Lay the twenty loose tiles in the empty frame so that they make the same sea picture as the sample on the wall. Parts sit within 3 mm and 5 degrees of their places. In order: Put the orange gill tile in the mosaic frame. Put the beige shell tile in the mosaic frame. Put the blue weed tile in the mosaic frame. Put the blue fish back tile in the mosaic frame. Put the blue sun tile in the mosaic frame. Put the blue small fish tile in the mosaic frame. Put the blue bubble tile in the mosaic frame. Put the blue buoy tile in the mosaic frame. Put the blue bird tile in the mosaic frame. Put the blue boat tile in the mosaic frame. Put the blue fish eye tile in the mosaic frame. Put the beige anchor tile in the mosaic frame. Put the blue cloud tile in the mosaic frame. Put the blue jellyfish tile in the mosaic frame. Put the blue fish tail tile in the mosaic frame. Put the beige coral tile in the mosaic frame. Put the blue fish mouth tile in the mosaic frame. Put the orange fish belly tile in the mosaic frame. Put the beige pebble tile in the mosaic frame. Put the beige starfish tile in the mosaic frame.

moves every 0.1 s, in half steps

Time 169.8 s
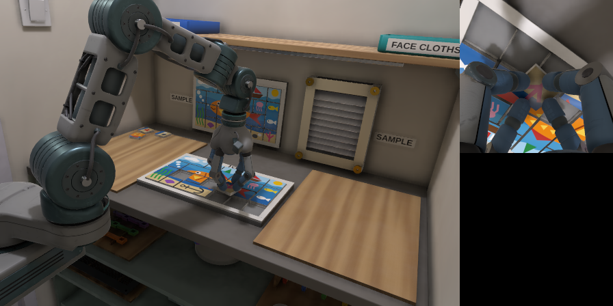C522 R508601440499600500420500560028t500477655i523500655m500523655r476500655e457506398

R585508426499476498500
R568510441499478498500
R546508461502482499500
R526506477502488499500
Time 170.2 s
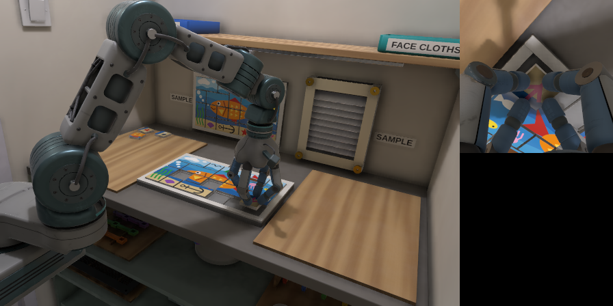C522 R521603429499600500412499548028t500477655i523500655m500523655r476500655e464509395

R510502490
hold
R500500503499500498500
hold
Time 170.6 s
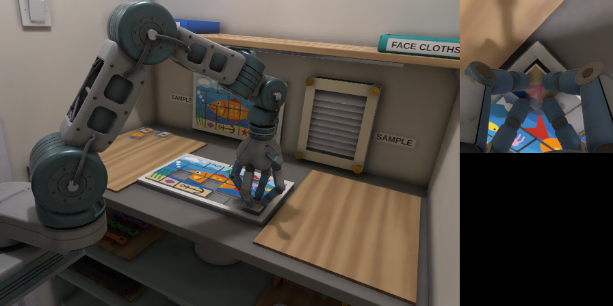C522 R521603429500600500411500546028t500477655i523500655m500523655r476500655e464510394

hold
R499504498
R499510498500502500500
R497512500
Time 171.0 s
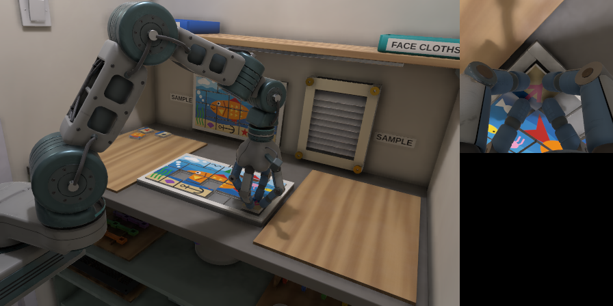C522 R521604429500600500412500547028t500477655i523500655m500523655r476500655e464510395

R498510501i483500491m500483491r517500492
R500508500t500505497i490500495m500490495r510500495
R500506500t500495501i503500500m500503500r497500500
R500502500t500487502i513500502m500513502r488500502
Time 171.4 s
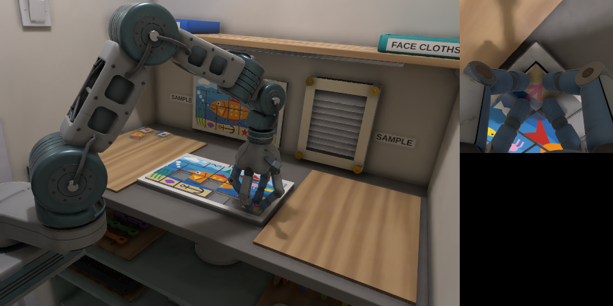C522 R521606429500600500412500547030t500475655i523500655m500524655r476500654e465510395

R500498500t500486503i515500503m500515503r486500503
Rr484500504
Ri506500501m500505501r493500502
Rt500499500r499500500
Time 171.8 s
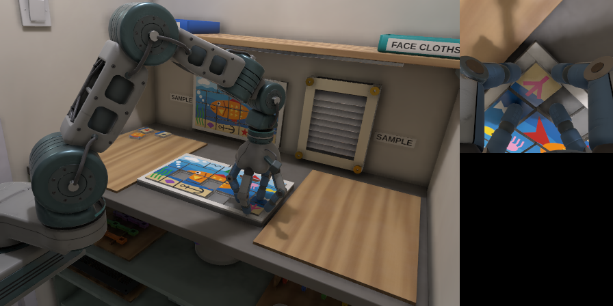C522 R521605429500600500412500547055t500463658i537500657m500537657r462500658e465510395

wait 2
R500494500r501500500
R500488500t500494500i506500500m500506500r494500500
R496476501t500482500i518500500m500518500r482500500
R488468504t500471500i529500500m500529500r471500500
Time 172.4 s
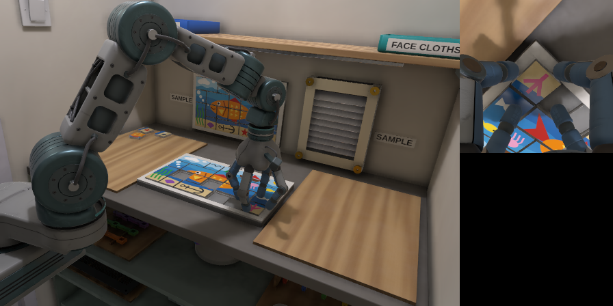C522 R521603429500600500412500547067t500456658i542500658m500542658r458500658e464509394

R467472513500498500500t500465500i536500500m500537500r464500500
R443484522t500463500i540500500m500540500r461500500e466486489
R416492532
R396496538500498500500t500485499m500517499r482500499
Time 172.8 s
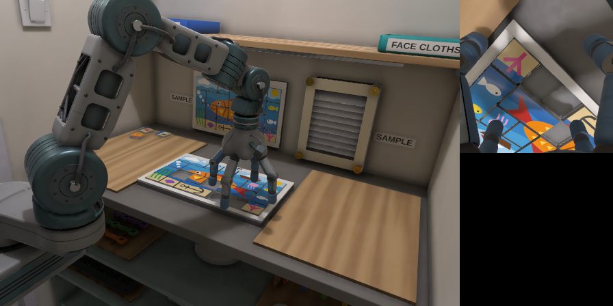C522 R510599433501600500411501546153t500413658i585500659m500585659r416500658e456506392

R382500547r493500499
R375500547500498503500
R373500549500498503500
R373500549
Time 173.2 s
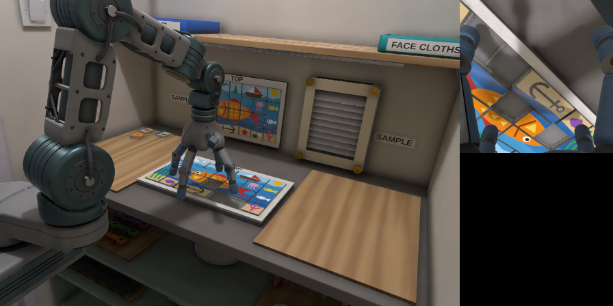C522 R484599443501600500411501545161t500408657i591500658m500591658r409500658e445502391

R373500549501498502500
R373500549501496502500
R373500549
R373500551
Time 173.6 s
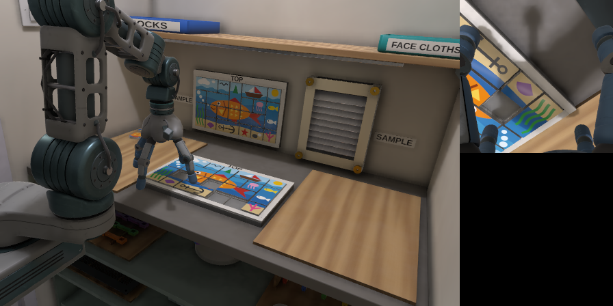C522 R458599452501600500410501544161t500408657i591500658m500591658r409500658e439500391

R373500551500498503500
R373500549
R373500549500496503500
R373500549
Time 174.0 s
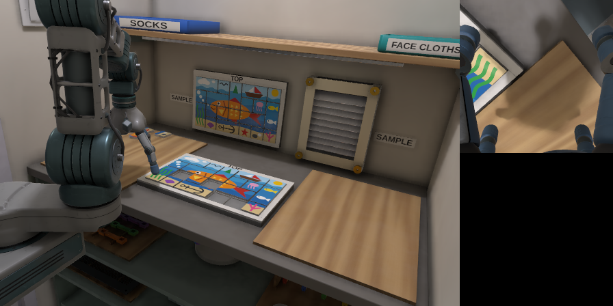C522 R431599462501600500410501543161t500408657i591500658m500591658r409500658e436500399

R374500550
R374502550501498502500
R377506548501496502500e460512572
R384514543
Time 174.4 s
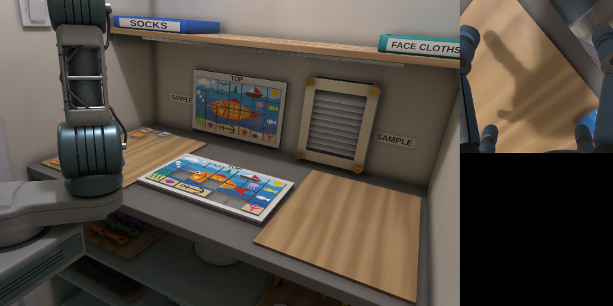C522 R405599473501600500409501541161t500408657i591500658m500591658r409500658e430501413

R406520533
R429524530501498502500
R459518519
R481510508
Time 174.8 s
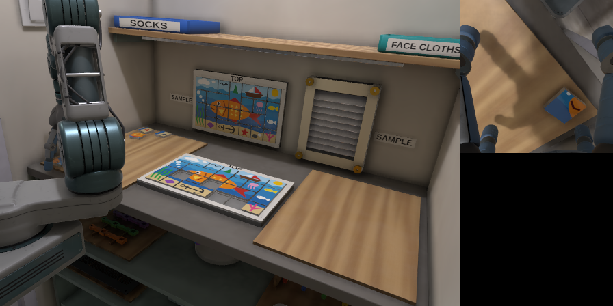C522 R389603478501600500408501540161t500408657i591500658m500591658r409500658e422504424

R494504502
hold
hold
hold
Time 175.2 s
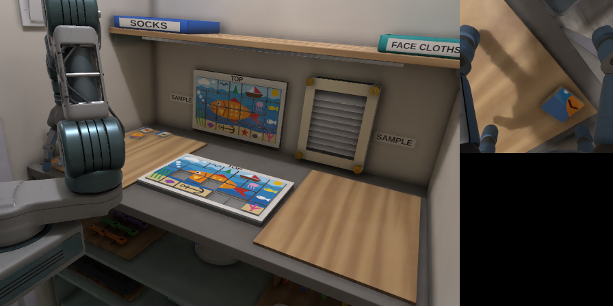C522 R388604479500600500408500540161t500408657i591500658m500591658r409500658e422504425

hold
R499508498
R499516498
R499520498
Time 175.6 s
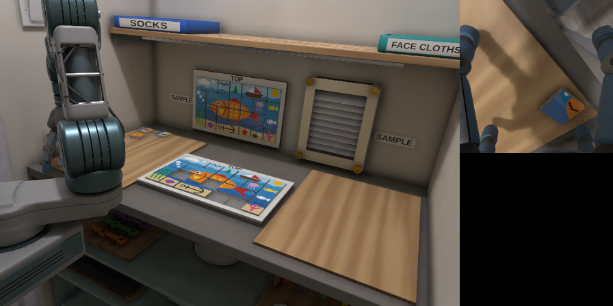C522 R388606478500600500408500540161t500408657i591500658m500591658r409500658e421504425

R500518500
R500512500
R500508500
R504504499
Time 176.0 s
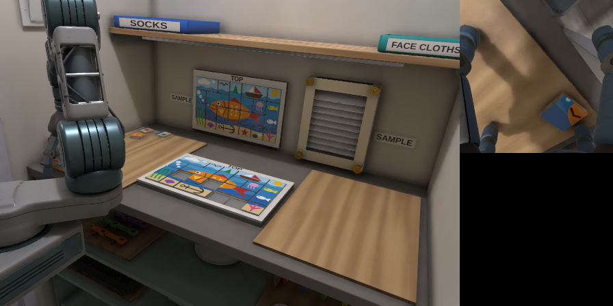C522 R388608478500600500408500540161t500408657i591500658m500591658r409500658e421505427

R509502495
R518500494
R523500490
R521500491
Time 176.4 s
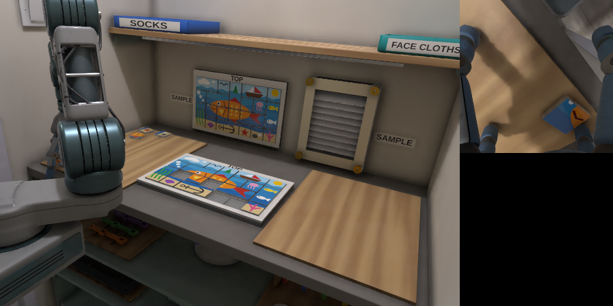C522 R391609477500600500408500540161t500408657i591500658m500591658r409500658e422504425

R513498495
R504488499
R500478500
R498480501
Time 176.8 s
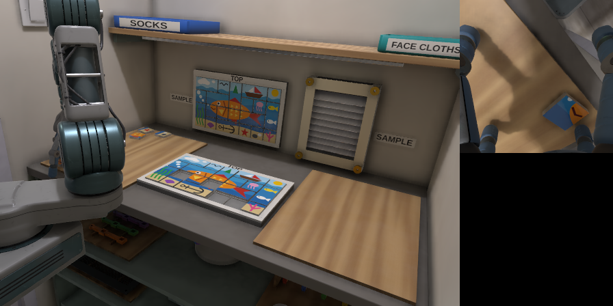C522 R393606477500600500408500540161t500408657i591500658m500591658r409500658e424503423

R498490501t500506500i495500500m500495500r506500500
R498492501t500512500i489500500m500488500r512500500
R496488501t500512500i489500500
R492490503500498500500t500511499i490500499m500489499r511500499
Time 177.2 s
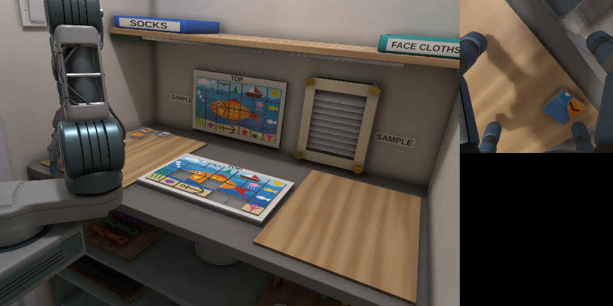C522 R392604477500600500408500540144t500419658i582500658m500582658r418500658e424503422

R485494507t500511500i490500500m500490500r511500500
R479496512500496500500t500512500i490500500m500489500r511500500
R474498513500496500500t500513500i489500500m500488500r512500500
R470500513500496500500t500512500i489500500m500489500r512500500
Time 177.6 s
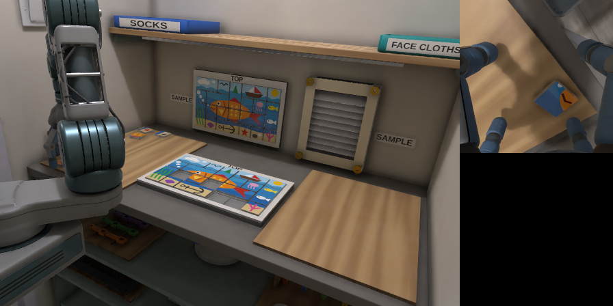C522 R388603479500600500407500538118t500433658i571500658m500570658r430500658e422504425

R468502515500496500500t500512500i489500500m500489500r512500500
R470502513500496500500t500512500i489500500m500489500r512500500
R473502514500496500500t500512500i489500500m500489500r512500500
R476504511500496500500t500512500i489500500m500488500r512500500
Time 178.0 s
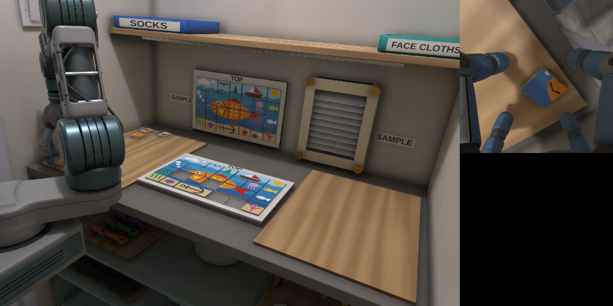C522 R382604482500600500406500535091t500448658i559500658m500557658r444500658e418505429

R482504509t500512500i488500500m500488500r512500500
R491504505500498500500t500505500i488500500m500488500r512500500
R497502502t500505500i488500500m500489500r505500500
Rt500503500i494500500m500494500r506500500
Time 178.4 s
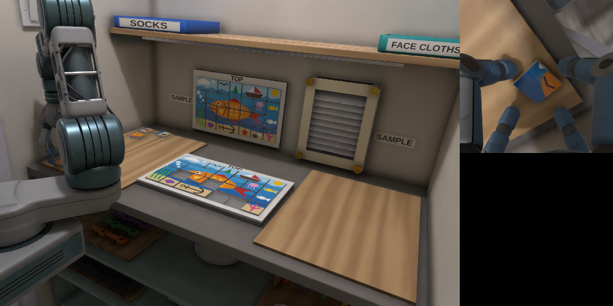C522 R380604483501600500406501533068t500457658i545500658m500544658r457500658e416505431

Rt500501500m500499500r501500500
Rt500505499i493500498m500493498r509500498
R500500500t500501500i498500500m500498500r501500500
Rt500504499i493500498m500493498r506500498
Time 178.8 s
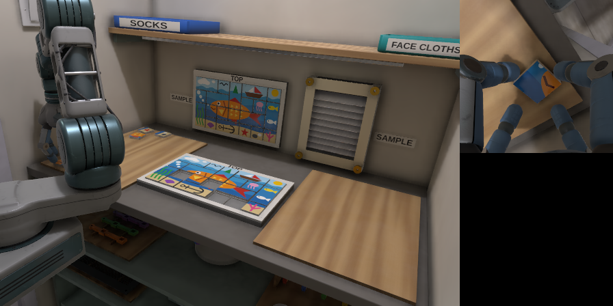C522 R380604483500600500406500533058t500462657i539500657m500539657r462500657e416505431

R499504498t500499500i500500501m500501500r499500500
R499512498500498500500
R499518498i502500501r498500501
R500520500i501500500
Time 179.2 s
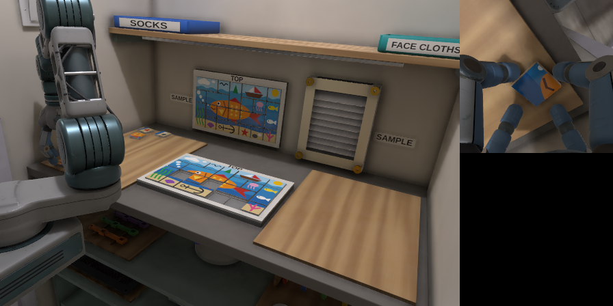C522 R379606483500600500405500533059t500461657i539500658m500539657r462500657e416506432

R502516499t500504501i494500500m500496501r504500501
R500512500
R500506500t500505500r505500500
Rt500506500i494500500m500495500r506500500
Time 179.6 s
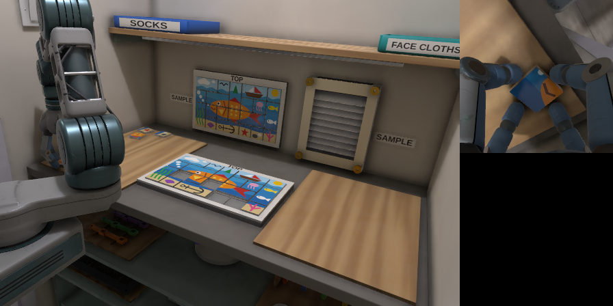C522 R379609483500600500405500533052t500465658i534500658m500536658r465500658e415506433

Rt500506500i494500500m500494500r506500500
Rt500505500i494500500m500494500r505500500
Rt500501500i499500500m500494500r501500500
R500502500t500505498i493500497m500494497r507500497
Rt500511495i483500493m500485493r516500493
R500500500t500517493i475500488m500477489r525500489
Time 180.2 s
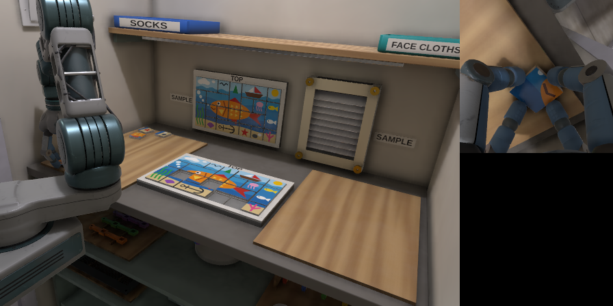C522 R379609483500600500405500533042t500470657i530500658m500531657r469500657e415506433

R500498500t500517493i474500488m500476489r525500489
R500496500
R502500499t500508497i484500493m500486494r515500494
R500500500t500509497i484500493m500485494r516500493
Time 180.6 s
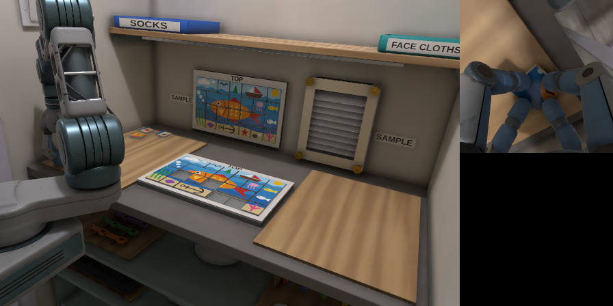C522 R379608483500600500405500533028t500477655i523500655m500523655r476500655e415506432

R500496500t500509496i483500492m500484493r517500492
R500492500t500510495i482500491m500483492r518500491
R500486500
R503476500500504500500
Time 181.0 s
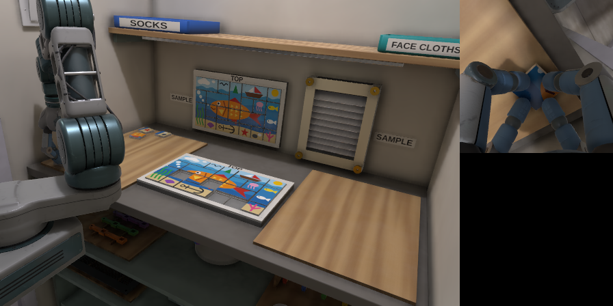C522 R379607483500600500405500533028t500477655i523500655m500523655r476500656e416506432

R509466498500514500500
R523470497500532500500
R539482495500552500500
R558492493500570500500
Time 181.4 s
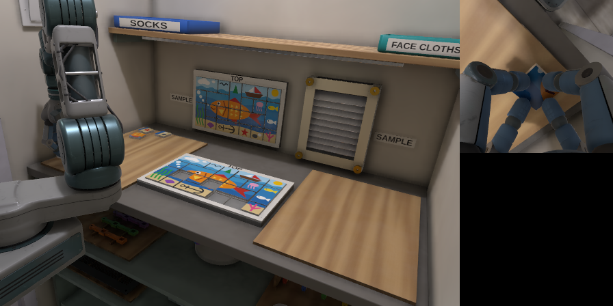C522 R384601482500600500415500552028t500476655i523500655m500523655r476500656e419504428

R573496489500580500500
R583498486500582500500
R586500486500584500500e535500460
R587500488500584500500
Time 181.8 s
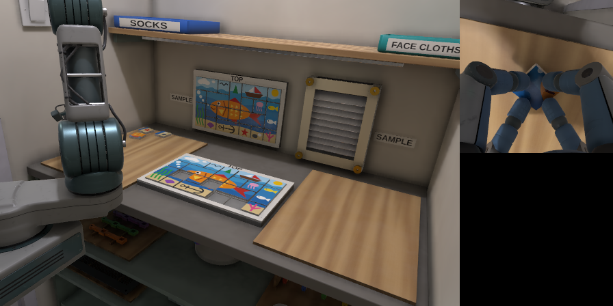C522 R400601480500600500459500591028t500476655i523500655m500523655r476500656e427503421

R589500487500584500500
R587500488500584500500
R587500488500584500500
R587500485500584500500
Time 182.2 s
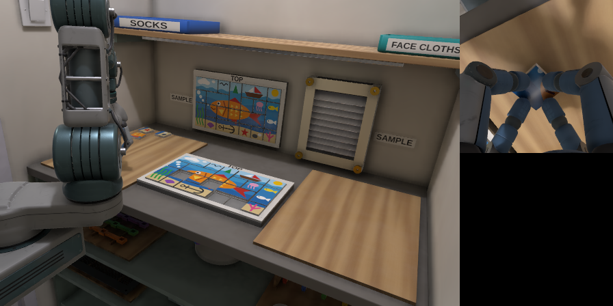C522 R418601477500600500518500598028t500476655i523500655m500523655r476500656e433503414

R589500487499584498500
R589500487499584498500
R587500488500584500500
R586500486502584499500
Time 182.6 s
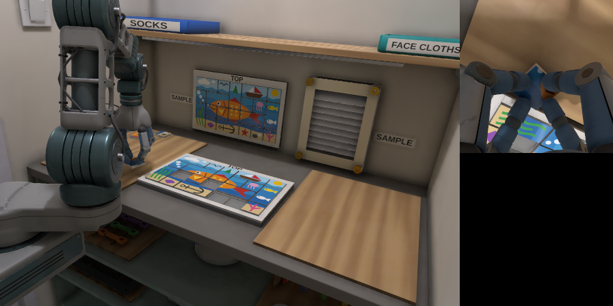C522 R437601474500600500572500570028t500476655i523500655m500523655r476500656e437502411

R586498486502582499500
R586500486500582500500
R587500488500584500500
R585504489499584498500
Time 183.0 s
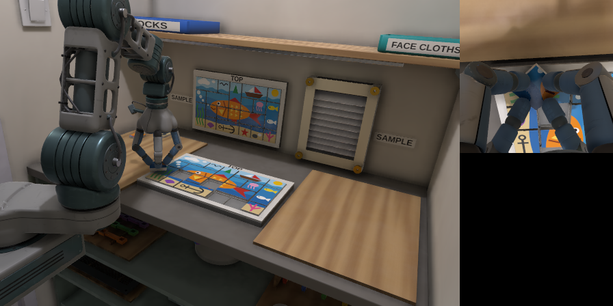C522 R455601472500600500599500516028t500476655i523500655m500523655r476500656e441503409

R578506490499582498500e524510499
R565508490502574499500
R548508490502564499500
R528506496500542500500
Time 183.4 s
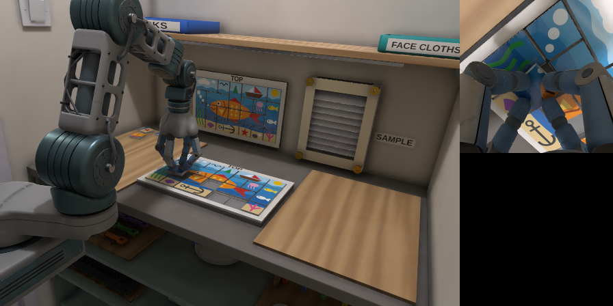C522 R469602470500600500593500463028t500476655i523500655m500523655r476500656e446505410

R513504500499522498500
R506502498
R502500499502502499500
hold
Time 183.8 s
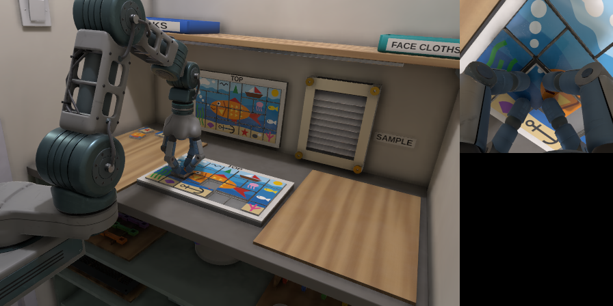C522 R471603469500600500589500454028t500476655i523500655m500523655r476500656e446505410

hold
R498500501
hold
hold
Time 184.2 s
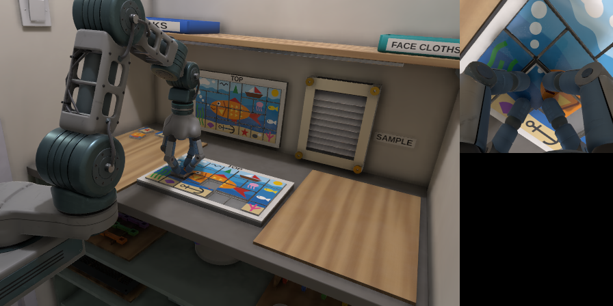C522 R471603470500600500589500454028t500476655i523500655m500523655r476500656e446505410

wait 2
R498504501
R498510501
R500512500
R500510500
